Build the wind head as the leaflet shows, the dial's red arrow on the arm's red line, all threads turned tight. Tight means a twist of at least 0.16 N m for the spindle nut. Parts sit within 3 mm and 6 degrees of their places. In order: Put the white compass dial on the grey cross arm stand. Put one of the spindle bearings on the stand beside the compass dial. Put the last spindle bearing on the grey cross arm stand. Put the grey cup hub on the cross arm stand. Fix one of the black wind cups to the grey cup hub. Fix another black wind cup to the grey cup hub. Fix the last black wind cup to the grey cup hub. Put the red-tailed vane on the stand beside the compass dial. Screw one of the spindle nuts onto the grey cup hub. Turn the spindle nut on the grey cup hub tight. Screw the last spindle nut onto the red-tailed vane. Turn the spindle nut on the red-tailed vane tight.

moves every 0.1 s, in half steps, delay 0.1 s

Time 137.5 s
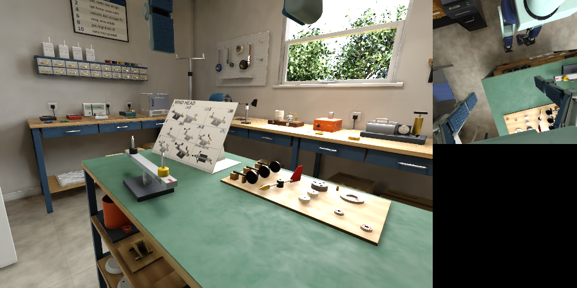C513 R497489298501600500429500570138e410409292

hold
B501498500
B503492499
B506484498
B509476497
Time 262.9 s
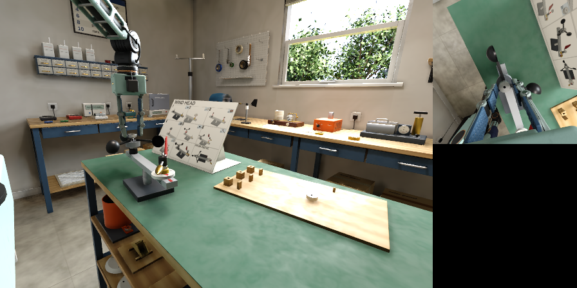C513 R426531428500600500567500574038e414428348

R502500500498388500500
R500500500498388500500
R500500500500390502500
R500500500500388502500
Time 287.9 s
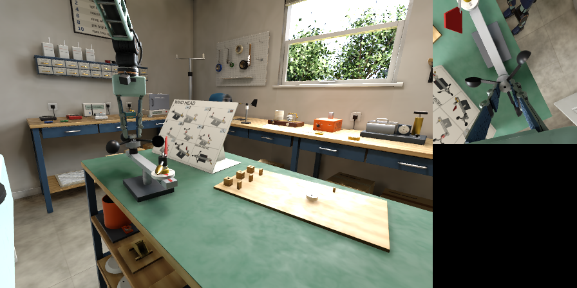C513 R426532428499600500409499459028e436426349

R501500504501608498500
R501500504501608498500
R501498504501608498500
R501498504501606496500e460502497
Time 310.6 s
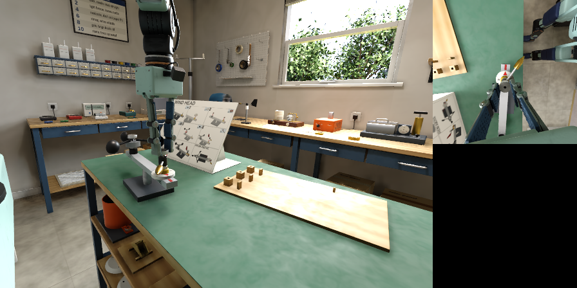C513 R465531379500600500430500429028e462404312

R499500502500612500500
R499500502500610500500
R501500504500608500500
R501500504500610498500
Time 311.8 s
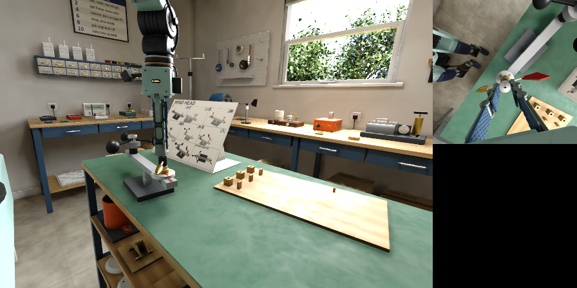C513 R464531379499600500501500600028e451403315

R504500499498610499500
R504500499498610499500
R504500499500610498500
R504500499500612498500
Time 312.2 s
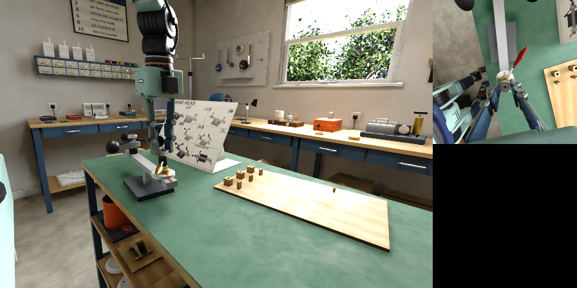C513 R464531379500600500573500568028e447403316

R504500499500610498500
R501500498500602498510
R501500498500564498500
R502500500498524500500
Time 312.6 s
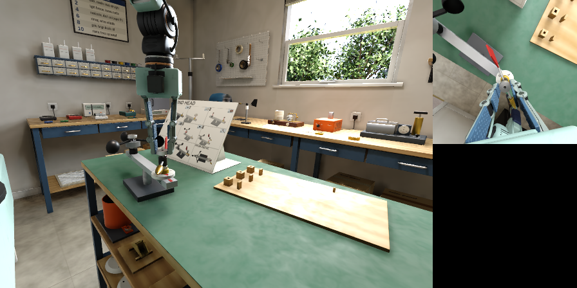C513 R465531379500600501599500488034e443403317

hold
hold
hold
R500500498500454500500
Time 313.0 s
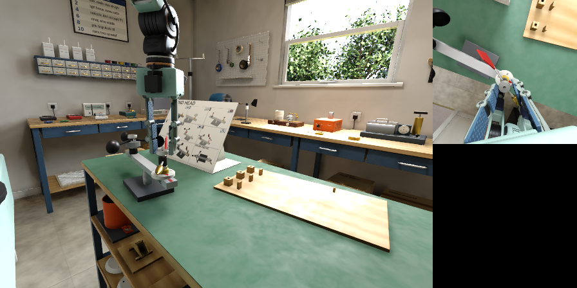C513 R465531379499600500599501484038e444403318

R500500498500408500500
R500500500500392500500
R498500500500392500500
R498500500500392502500
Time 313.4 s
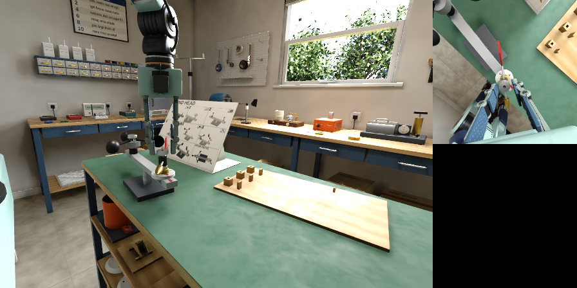C513 R465531379500600500589500546038e446403317

R500500500500392502500
R502500500500388502500
R500500500500390502500
R498500500500390500500
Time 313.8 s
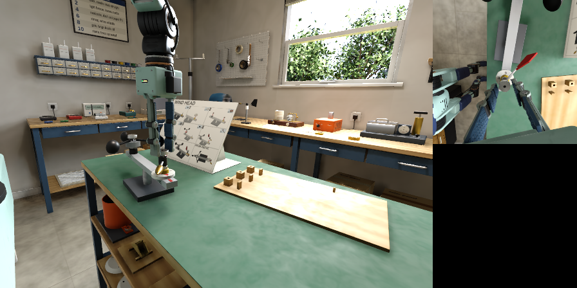C513 R465531379500600500527500596038e450403316

R500500500500392500500
R500500500500392502500e525502494
R500500500500390502500
R502500500500390500500
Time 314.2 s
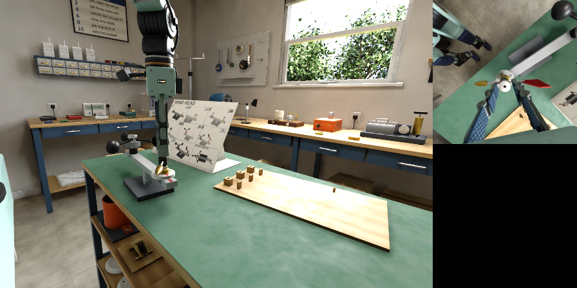C513 R465531379500600500457500590038e453403315

R500502500500390500500
R498502500500390500500
R500500500500392500500
R500500500500392500500
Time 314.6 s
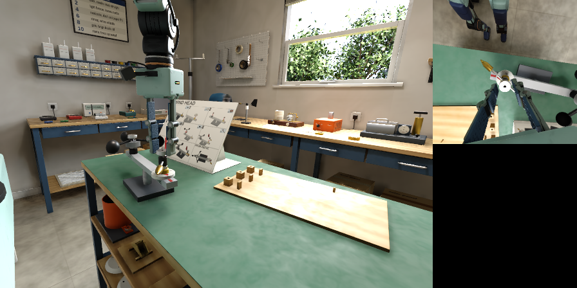C513 R465531379500600500404500529038e457403314

R500500500499390502500
R500500500499388502500
R500500502500390500500
R500500500502390500500
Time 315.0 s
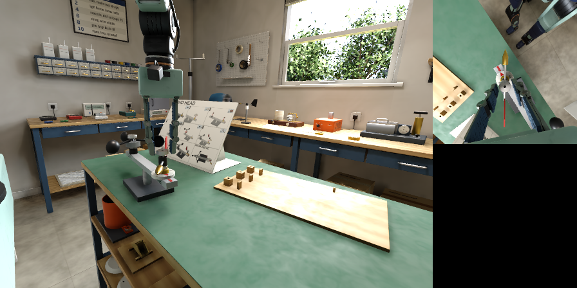C513 R465531379500600500413500451038e462404313

R500500500500392502500
R500500500500390502500
R500500500500390500500
R498500500500390500500e539514491
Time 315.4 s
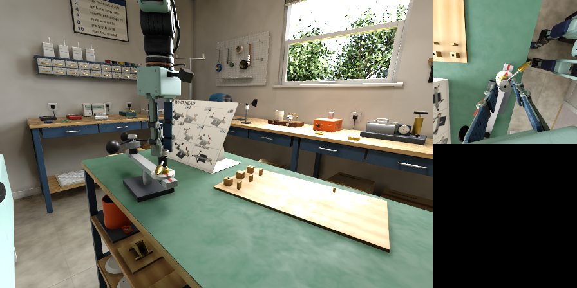C513 R465531379500600500487500401038e469406311

R498500500500390502500
R502500500500390502500
R502500500502394500500
R498500500502392500500
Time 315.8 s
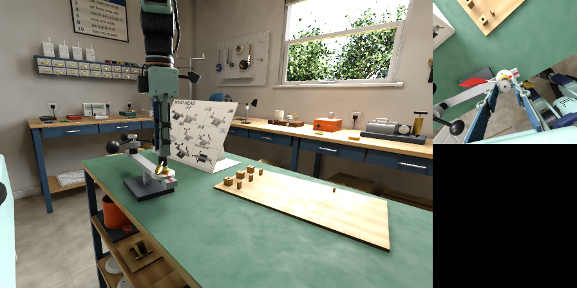C513 R465531379500600500564500423038e478410309

R498500500500392500500
R500500500500390500500
R500500502500396502500
R500500500500438502500
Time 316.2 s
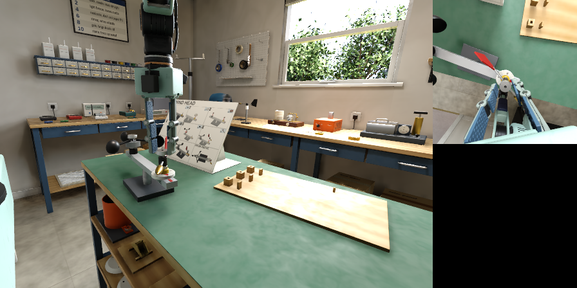C513 R465531379500600500599500485038e485414308

R500502500500478500500
hold
R500500500500502500480
hold
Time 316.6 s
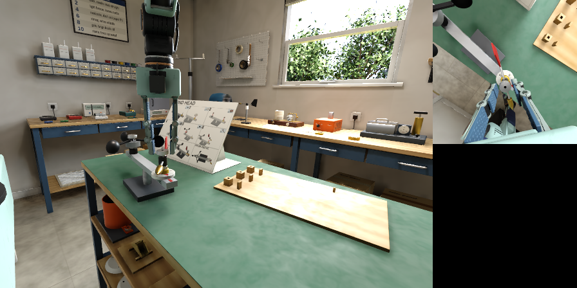C513 R465531379500600500599500513038e489417307

R500500500500500500500
hold
hold
hold
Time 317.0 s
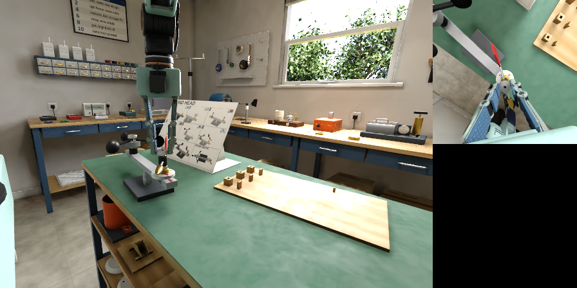C513 R465531379500600500599500513028e489417307

hold
hold
R500500500500546500500
R500500500500592500500
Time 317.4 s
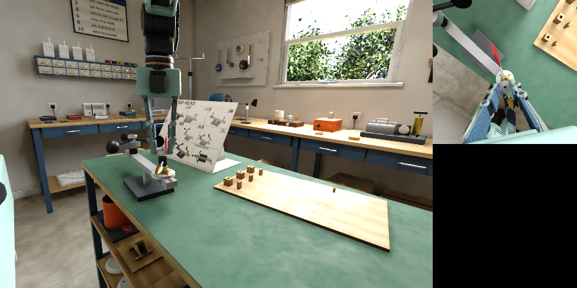C513 R465531379500600500600500510028e489417307

R500500500500610498500
R500500500498610500500
R498500500498610500500
R498500500500608498500
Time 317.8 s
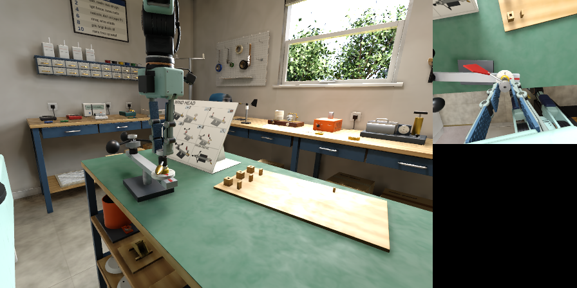C513 R465531379499600500575500434028e480411309

R498500500500608498500
R498500500500610498500
R498500500498612499500
R498500500498608500500
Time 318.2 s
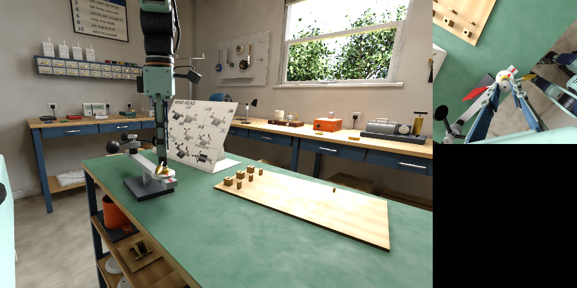C513 R465531379500600500494500400028e469406311

R498500500498610500500
R499500502498608499500
R499502502498608499500
R499502502500608500500
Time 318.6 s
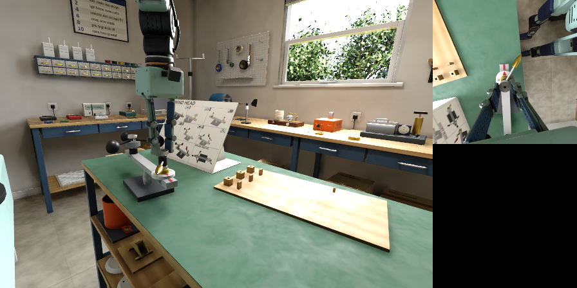C513 R465531379500600500429500429028e463405312

R499502502500610500500
R500502502500608500500
R500502502500610500500
R500502502500610498500
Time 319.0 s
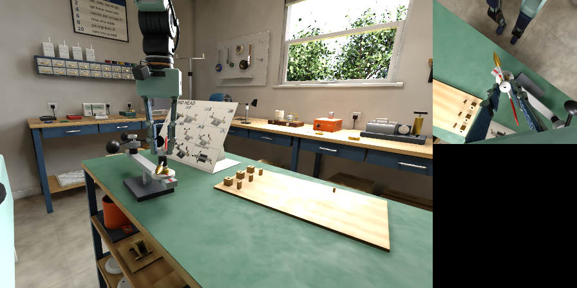C513 R465531379500600500401500515028e457404314

R500502502500608498500
R500502502500610500500
R502502501500610498500
R502502501500610498500
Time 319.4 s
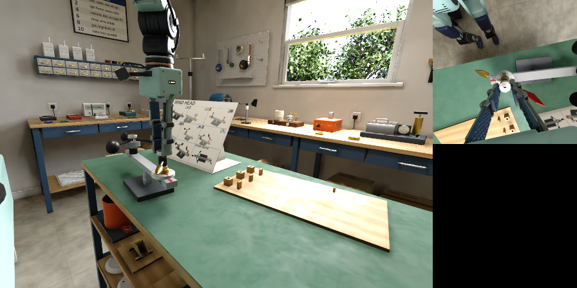C513 R464531379499600500434500575028e454403314

R502502501500612498500
R502502501500608498500e491498504
R502502501500606498500
R502502501500610498500
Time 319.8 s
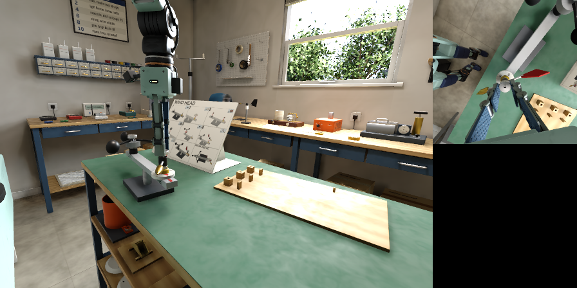C513 R464531379499600500521500598028e450403316

R502502500500610498500
R502502500498612499500
R502502500498610499500
R502502500500610498500
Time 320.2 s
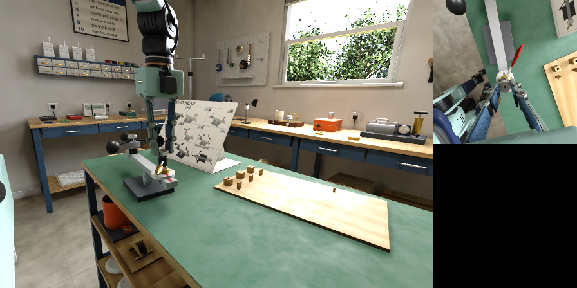C513 R464531379500600500580500560028e447403316

R502500500500608498500
R502500500500602498510
R502500500500564498500
R500500500500522500500
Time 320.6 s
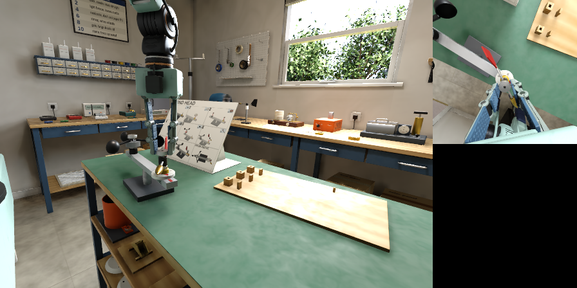C513 R465531379500600500599500486038e443403318

hold
R500500500500500500500
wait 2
R500500500500454500500
R500500500500408500500
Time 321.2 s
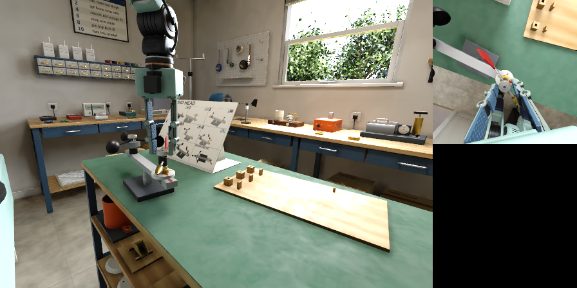C513 R465531379500600500599500484038e443403318

R500500500500394500500
R500500500500392502500
R500500500499390502500
R500500500500392500500
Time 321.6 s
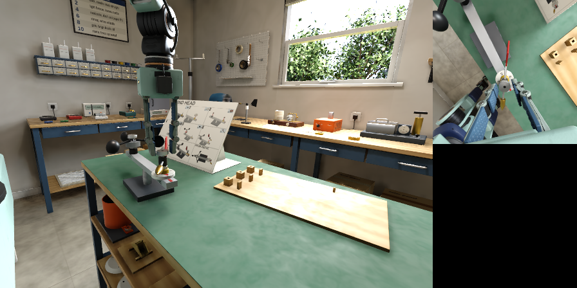C513 R465531379500600500583500555038e446403317

R500502500500390500500
R500500498500390502500
R500500500500392502500
R500500500500390500500
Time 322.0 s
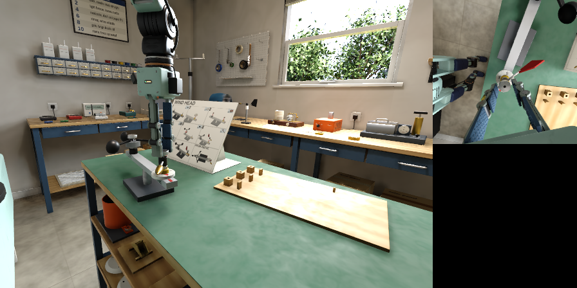C513 R465532379500600500518500598038e450403316

R500500500500392500500
R500500500500392502500
R500500500500390502500
R500500500500392500500e526504496
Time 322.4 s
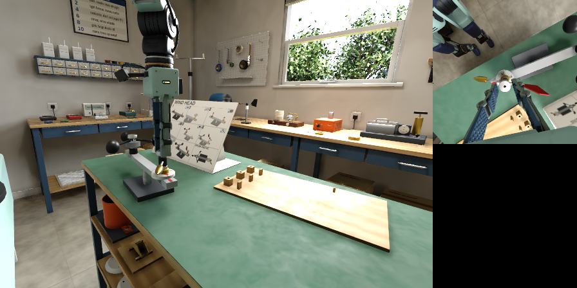C513 R465532379500600500440500580038e453403315

R498500500500390500500
R500500500500392500500
R500500500500392500500
R500500500500392500500
